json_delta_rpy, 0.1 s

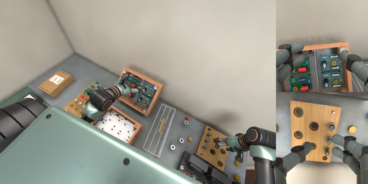R 410 -348 995, 1 0 -100, -2 100 0, 31, tips 0 -25 146, 12 24 146, -12 24 147. L 473 220 1192, 90 -20 -38, -25 -96 -10, 59, tips 0 39 146, 12 -37 147, -12 -37 147. Base. Camera 118 32 1681, 50 24 -83, 43 -90 0

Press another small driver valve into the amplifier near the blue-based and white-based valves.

{}
